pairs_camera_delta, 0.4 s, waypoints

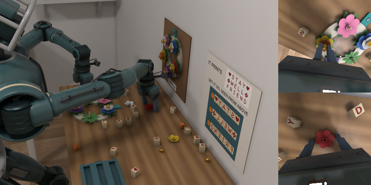R 52 60 1437, 13 82 56, 59 39 -71, 73. L -252 10 1445, -1 88 48, 58 39 -71, 15. Base. Camera 753, 1 -88 -48

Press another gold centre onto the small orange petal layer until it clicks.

R: position x=+0 y=+0 z=+0 grip=-12 | L: position x=+0 y=+0 z=+0 rotation rx=-0.1 ry=-0.9 rz=-0.1 grip=+11 | base forward=+0 left=+0 turn_left=+0.0
